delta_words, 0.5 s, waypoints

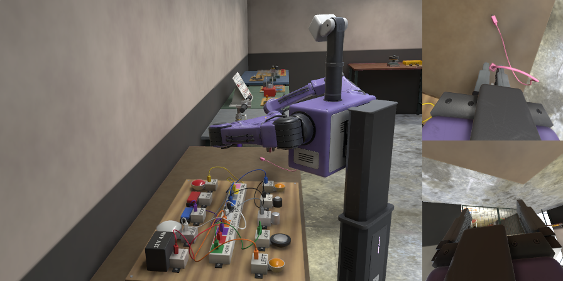R 413 616 2083, 56 79 25, -41 0 91, 94. L 262 617 1859, -2 81 59, 100 0 3, 16. Base. Camera 749, -1 29 96, 100 4 0

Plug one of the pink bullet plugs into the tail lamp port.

R up 1 tipaway 0 close 1 L right 1 close 16 B500500642
